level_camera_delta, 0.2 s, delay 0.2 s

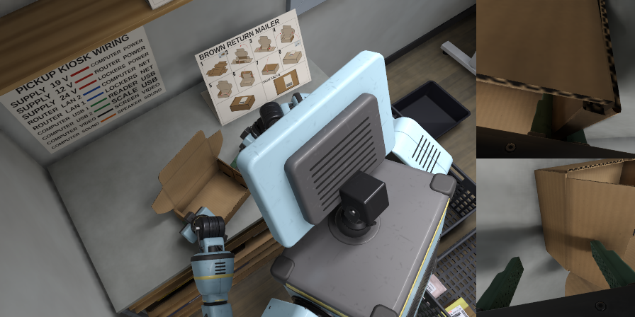R -69 1228 660, -53 81 -26, -40 -51 -76, 86. L -253 1300 458, -48 79 38, -62 0 -79, 9. Base. Camera 2134, -6 88 47, 100 6 0

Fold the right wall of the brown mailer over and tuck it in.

R456535464527507515475 L500499501500500500491 B500500500
